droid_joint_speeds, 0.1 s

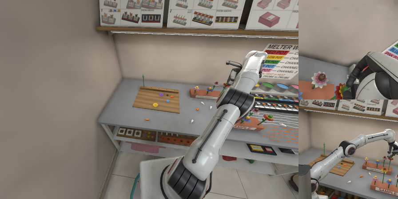R joints 49 52 37 -12 65 -27, 642 -610 182, -1 0 -100, 76 -66 -1, 3, tips 24 48 155, 26 81 157, 9 64 89, -14 61 79, -31 60 72. Torso joints 419. Base. Camera 23 144 689, 70 -8 -71, -12 -99 0

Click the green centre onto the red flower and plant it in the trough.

[0.00, 0.02, 0.00, 0.01, -0.03, 0.00, 1.00, 0.000, 0.000, 0.000, 0.000, 0.000, 0.000, 0.000, 0.000, 0.000, 0.000, 0.000, 0.000, 0.000, 0.000, 0.000, 0.000, 0.000, 0.000, 0.00]
